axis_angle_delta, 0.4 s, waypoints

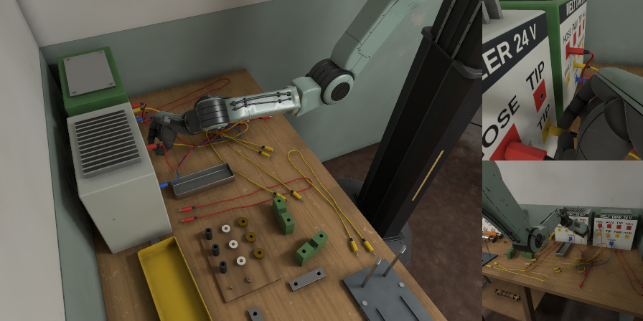R 799 75 100, 58 15 -80, 25 -97 0, 0, tips 18 44 128, 24 67 133, 8 54 76, -13 51 68. Base. Camera 647 813 827, -10 -66 -74, -99 15 -1

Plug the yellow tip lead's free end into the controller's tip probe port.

position: 1.3 0.6 0.1; rotation: 0.08 -0.83 0.56 0.7; gripper: 0.0; thumb: 0.8 2.4 -1.4; index: 0.6 -2.6 -1.9; middle: 0.0 0.0 0.0; ring: 0.0 0.0 0.1
base: 0.0 0.0 -0.1
